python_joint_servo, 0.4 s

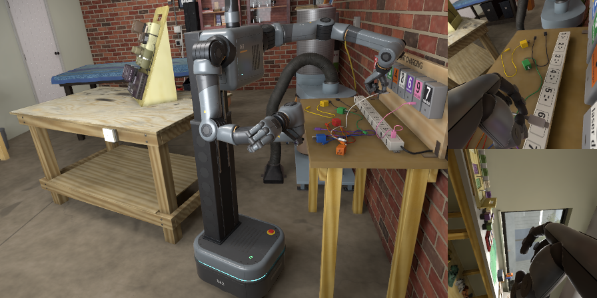R joints 2 13 0 99 -73 -105 33, 385 -487 1055, -59 -65 -49, 45 -76 47, 16, tips 17 24 107, 26 69 109, 6 44 75, -13 40 67. L joints 80 61 -92 59 -92 99 -3, 593 394 1027, 27 19 -94, 91 -36 19, 0, tips 15 -39 107, 24 -49 109, 6 -45 63, -14 -43 56. Torso joints 755. Base. Camera 843 -1242 1438, -54 75 -39, 83 56 -8
right.servo_j([0.038, 0.225, -0.001, 1.726, -1.282, -1.835, 0.571])
right.gripper.move(0.016)
right.move_thumb(0.017, 0.024, 0.107)
right.move_index(0.026, 0.069, 0.109)
right.move_middle(0.006, 0.044, 0.075)
right.move_ring(-0.013, 0.040, 0.067)
left.servo_j([1.391, 1.057, -1.601, 1.023, -1.606, 1.723, -0.045])
left.gripper.move(0.000)
left.move_thumb(0.015, -0.039, 0.107)
left.move_index(0.024, -0.049, 0.109)
left.move_middle(0.006, -0.045, 0.063)
left.move_ring(-0.014, -0.043, 0.056)
torso.move(0.755)
base.move(0.000, 0.000, 0.000)

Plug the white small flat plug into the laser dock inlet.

right.servo_j([0.038, 0.225, -0.001, 1.727, -1.282, -1.835, 0.570])
left.servo_j([1.397, 0.957, -1.606, 0.812, -1.626, 1.720, -0.169])
left.move_thumb(0.018, -0.043, 0.105)
left.move_index(0.024, -0.043, 0.104)
left.move_ring(-0.013, -0.043, 0.056)
